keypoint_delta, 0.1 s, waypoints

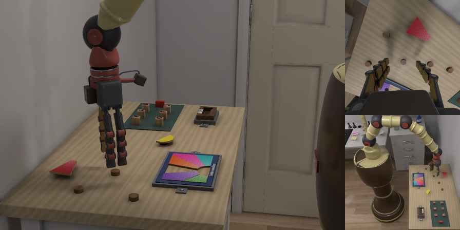R -147 473 1129, 2 100 1, -38 0 93, 83. Base. Camera 533, 0 32 95, 100 1 0

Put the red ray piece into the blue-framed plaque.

R440500513458500490536500506 B501500500
